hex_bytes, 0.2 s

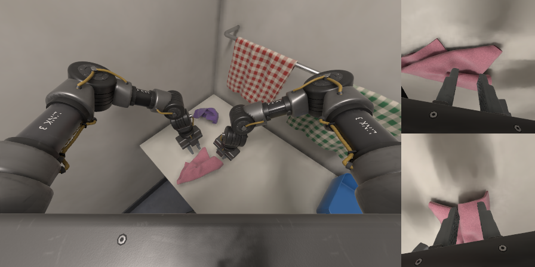R 102 668 327, -12 98 13, 68 18 -71, 30. L -28 657 349, 25 96 -14, 81 -12 58, 31. Base. Head 0 56. Camera 758, 0 83 56, 100 0 0

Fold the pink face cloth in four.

7F782580682B7F97E6B9282B85B81882F7D4993B7B800800800800800
